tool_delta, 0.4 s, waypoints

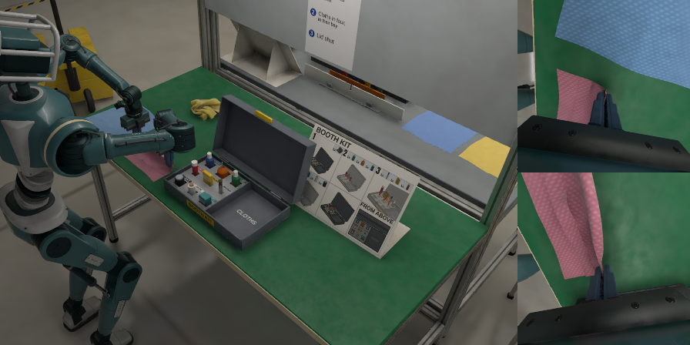R -337 1260 1528, -3 100 -2, 71 3 70, 3. L -489 1260 1686, -2 100 -1, 70 3 71, 2. Base. Camera 2094, 1 65 76, 100 -1 0

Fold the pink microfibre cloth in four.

R501490474498500500501 L501489474498500500501 B500500500
